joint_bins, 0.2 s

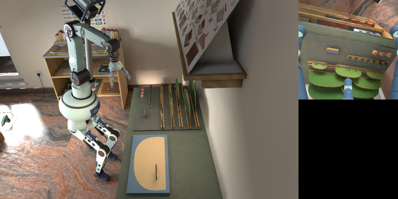R joints 13 -10 106 2 74 -104, 337 -72 1120, 0 0 -100, 0 100 0, 142, tips 0 -82 147, 71 41 147, -71 41 147. Torso joints 212. Base. Camera 1064 -1269 1909, -32 76 -57, 94 35 -6

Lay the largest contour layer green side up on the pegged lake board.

127 127 129 127 128 129 255 128 128 128 128 128 128 128 128 128 128 151 102 131
